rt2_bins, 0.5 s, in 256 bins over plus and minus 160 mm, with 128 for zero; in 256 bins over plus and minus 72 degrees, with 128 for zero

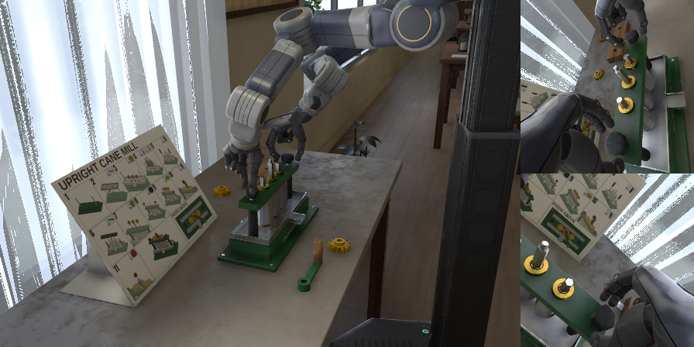R 371 -18 177, 0 0 -100, 99 -11 0, 42, tips 15 18 124, 24 75 125, 7 75 125, -10 41 66, -21 39 59. L 431 211 189, 0 0 -100, -33 94 0, 41, tips 15 -19 124, 24 -75 125, 6 -75 125, -10 -40 66, -21 -39 59. Base. Camera 241 1200 622, 15 -91 -37, -99 -15 -3

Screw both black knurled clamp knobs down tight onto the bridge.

0 128 128 128 128 128 128 143 128 128 128 128 128 128 128 128 128 128 128 128 128 128 128 128 128 119 128 128 103 144 128 128 128 128 128 128 128 128 128 128 128 128 128 128 128 128 128 128
